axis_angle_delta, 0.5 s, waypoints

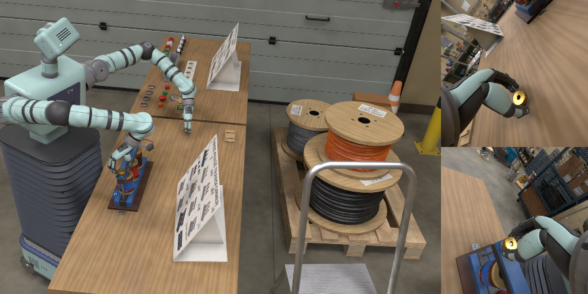R 534 -147 1002, 0 0 -100, -57 -83 0, 23, tips 12 21 104, 20 56 105, 6 57 105. L 448 444 839, -1 -1 -100, -65 76 0, 42, tips 13 -12 105, 20 -66 105, 5 -67 105. Base. Camera 1469 -1170 2085, -37 73 -58, 87 49 6

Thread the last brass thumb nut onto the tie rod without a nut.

right position: 0.0 0.0 -0.1; gripper: 0.9; thumb: 0.2 1.0 -0.2; index: 0.0 -0.5 -0.1; middle: 0.0 -0.3 -0.1
left position: 0.0 0.0 -0.3; rotation: 0.85 -0.48 0.22 0.1; gripper: 2.3; thumb: 0.0 -1.1 0.0; index: 0.0 1.1 0.0; middle: 0.0 1.1 0.0
base: 0.0 0.0 0.0
